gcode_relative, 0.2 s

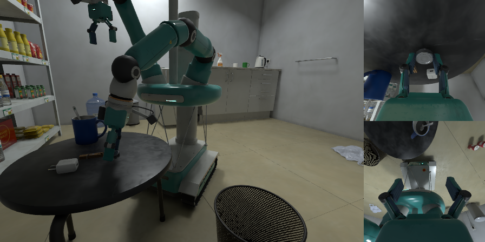R 476 -94 841, 0 0 -100, 0 -100 0, 96. L 674 124 503, 13 -21 -97, 84 54 0, 43. Camera 989 493 709, -88 -41 -25, -42 91 1

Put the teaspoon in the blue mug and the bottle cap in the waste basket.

T2 G91 G1 X-13.4 Y23.2 Z23.4 A0.6 B0.4 C2.7 S33.1
